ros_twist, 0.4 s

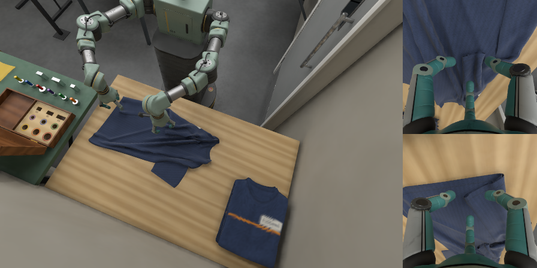R 619 -183 874, 0 0 -100, -71 71 0, 63, tips 0 -39 147, 34 20 146, -34 20 146. L 641 126 896, -1 0 -100, -71 -70 0, 62, tips 0 40 146, 33 -19 146, -33 -19 146. Base. Camera 922 414 1822, -32 -8 -94, -36 93 4

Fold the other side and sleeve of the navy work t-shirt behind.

right_twist: {linear: {x: 0.014, y: 0.030, z: -0.053}, angular: {x: 0.00, y: 0.00, z: 0.00}}
right_gripper: {position: 0.050}
right_thumb: {thumb_x: 0.000, thumb_y: 0.021, thumb_z: 0.000}
right_index: {index_x: -0.015, index_y: -0.010, index_z: 0.000}
right_middle: {middle_x: 0.015, middle_y: -0.010, middle_z: 0.000}
left_twist: {linear: {x: 0.018, y: 0.032, z: -0.078}, angular: {x: 0.00, y: 0.00, z: 0.00}}
left_gripper: {position: 0.047}
left_thumb: {thumb_x: 0.000, thumb_y: -0.009, thumb_z: 0.001}
left_index: {index_x: -0.005, index_y: 0.002, index_z: 0.004}
left_middle: {middle_x: 0.004, middle_y: 0.003, middle_z: 0.004}
cmd_vel: {linear: {x: 0.000, y: 0.000}, angular: {z: 0.000}}
